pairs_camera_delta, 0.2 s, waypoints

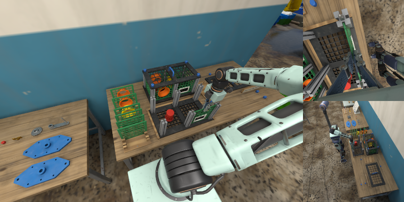R 358 49 789, 1 64 77, 33 72 -61, 4. Base. Head -20 50. Camera 819, 0 -64 -77

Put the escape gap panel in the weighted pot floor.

position x=+0 y=+0 z=+0 grip=+24 | base forward=+0 left=+0 turn_left=+0.0
